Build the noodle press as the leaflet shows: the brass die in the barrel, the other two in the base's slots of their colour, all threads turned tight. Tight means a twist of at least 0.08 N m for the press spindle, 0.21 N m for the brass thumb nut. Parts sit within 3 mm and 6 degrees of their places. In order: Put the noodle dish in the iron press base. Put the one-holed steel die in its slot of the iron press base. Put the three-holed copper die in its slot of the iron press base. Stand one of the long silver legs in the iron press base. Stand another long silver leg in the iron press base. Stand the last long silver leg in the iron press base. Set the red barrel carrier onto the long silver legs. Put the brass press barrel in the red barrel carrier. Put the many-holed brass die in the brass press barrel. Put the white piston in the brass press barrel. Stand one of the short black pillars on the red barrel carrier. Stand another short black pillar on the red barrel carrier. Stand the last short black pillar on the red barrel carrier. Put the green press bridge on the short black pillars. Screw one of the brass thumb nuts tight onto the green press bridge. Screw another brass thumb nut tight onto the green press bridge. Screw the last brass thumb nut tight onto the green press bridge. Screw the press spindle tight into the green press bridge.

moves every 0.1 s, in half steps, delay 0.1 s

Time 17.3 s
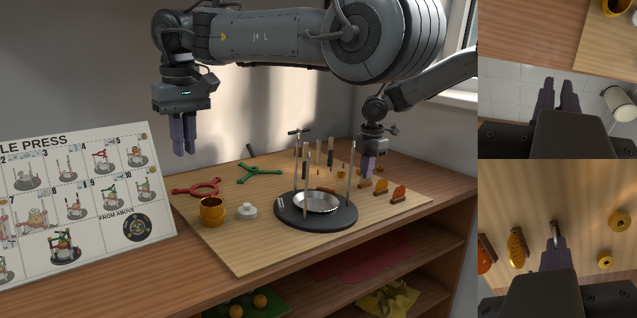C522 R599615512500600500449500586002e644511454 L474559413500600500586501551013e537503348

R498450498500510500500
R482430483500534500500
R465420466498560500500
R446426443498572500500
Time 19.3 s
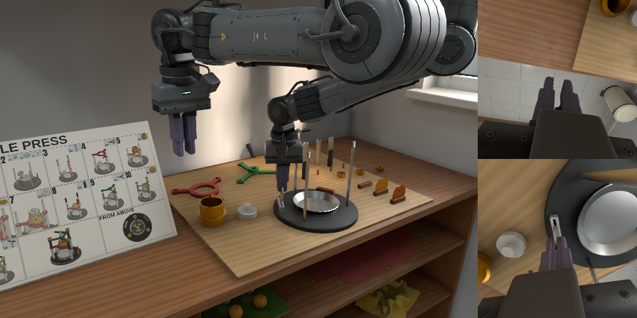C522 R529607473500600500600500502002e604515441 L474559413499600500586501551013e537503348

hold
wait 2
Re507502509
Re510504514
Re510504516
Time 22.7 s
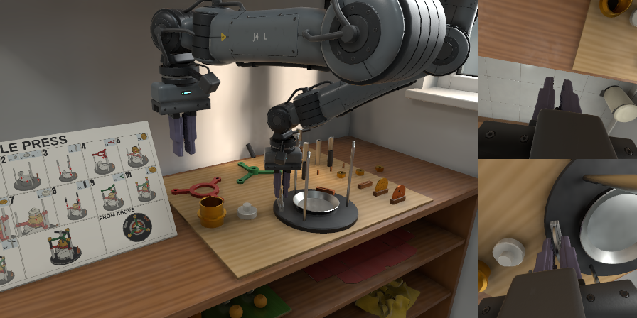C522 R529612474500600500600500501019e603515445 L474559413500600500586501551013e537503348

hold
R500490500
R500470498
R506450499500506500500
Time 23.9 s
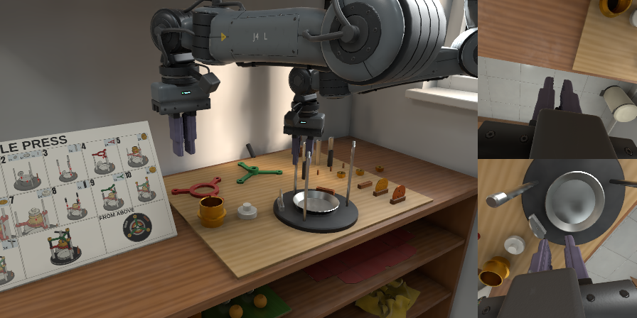C522 R541588472500600500594500466022e622516441 L474559413500600500586500551013e537503349

R500500500
hold
B500497500
B499486500
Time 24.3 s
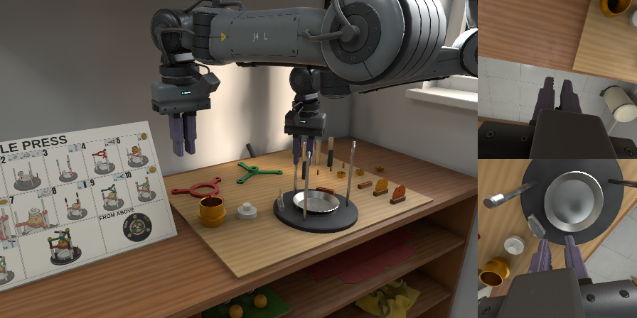C522 R542588472500600500594500466022e623516441 L474559413499600500586501551013e537503349

B499472500
B500458500
B500448500
B500444500
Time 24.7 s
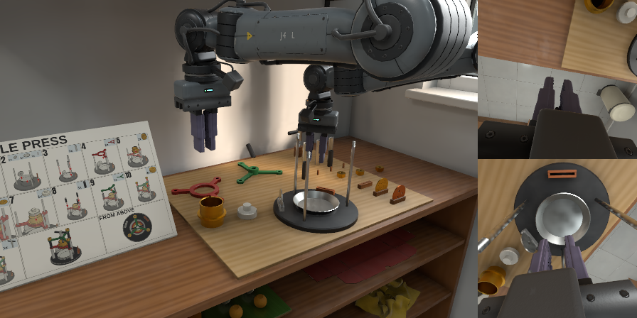C522 R553588479500600500594500466022e632516446 L486559420500600500586501551013e546503354

B500446500
B500452500
B500462500
B500476500
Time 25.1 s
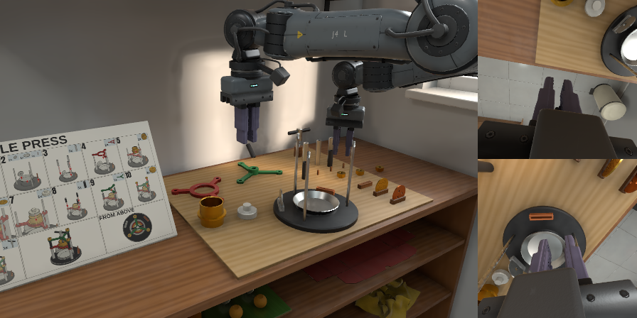C522 R573588491500600500594500466022e652516458 L506559432500600500586500551013e566503366

hold
hold
hold
hold
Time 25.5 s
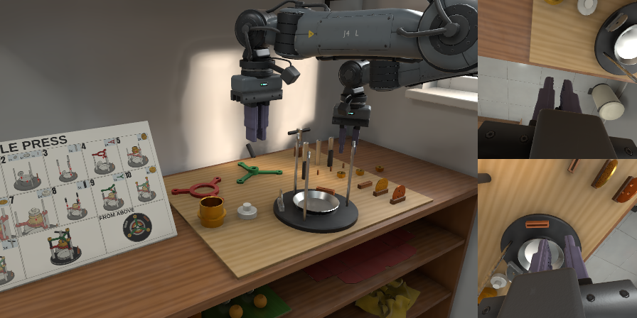C522 R576588492499600500594500466022e658516461 L509559434499600499586501551013e572503369

hold
hold
R502502498500502500500
R521508497500510500500
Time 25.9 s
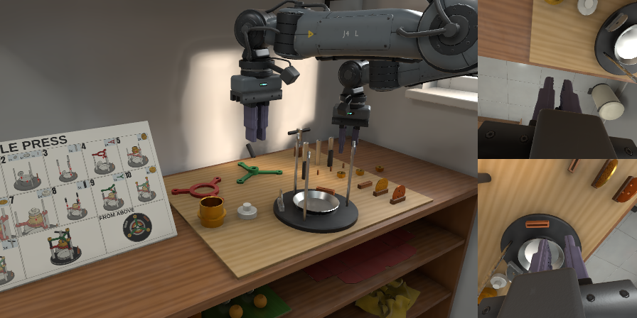C522 R576588492500600500594500466022e657516461 L509559434500600500586501551013e571503369

R543516495500522500500
R569526488500534500500
R587534487500542500500
R598540485500548500500
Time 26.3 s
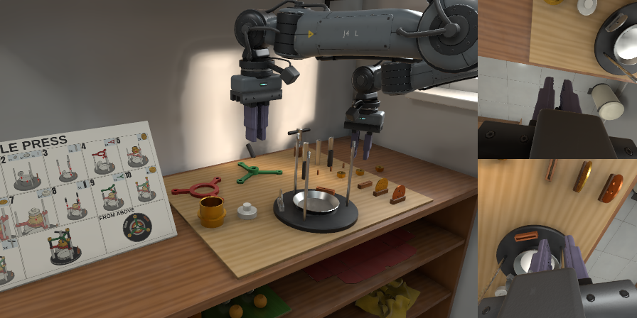C522 R590593490500600500583500444022e665513451 L509559434500600500586501551013e572503369

R598540485500550500500
R591540486500548500500
R583540489500542498500
R558536491502530498500e491480456
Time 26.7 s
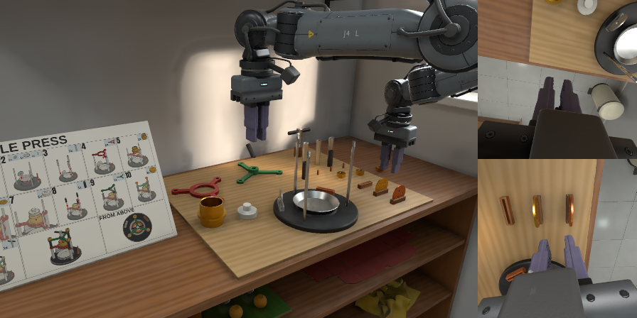C522 R611602487500600499558500419022e665506431 L509559434500600500586501551013e572503369

R531530493502518500500e491490478
R513518496
hold
R500500502
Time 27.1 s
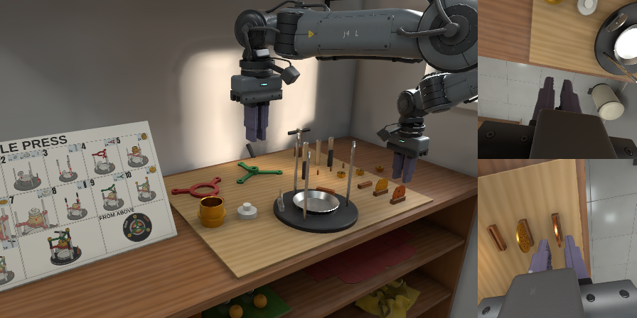C522 R615606486500600500551500414022e664505428 L509559434500600500586501551013e572503369

hold
R500504502
R500518500500500498500
R500534500
R500540500
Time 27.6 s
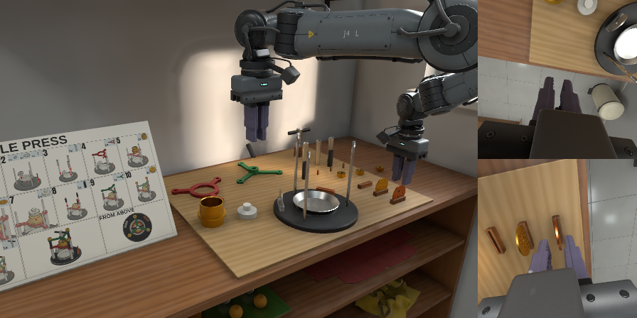C522 R615609487500600500551500414022e663505429 L509559434500600500586501551013e572503369

R500536500
R500520500
hold
hold
